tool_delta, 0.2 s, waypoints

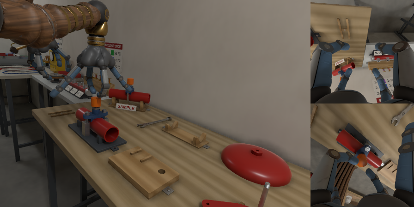R -205 193 689, 0 100 0, 63 -1 -78, 37, tips 0 -27 163, 142 0 161, 0 29 163, -145 0 158. L -482 152 925, 18 91 38, -98 19 0, 110, tips 0 65 179, 64 0 179, 0 -65 179, -65 0 178. Base. Camera 1238, 3 29 96, 100 -9 0

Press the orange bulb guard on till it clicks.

R500500500500500500477t500512500i504500497m500487500r500500500 L500500500500500500501t500500500i500500500m500500500r500500500 B500500500
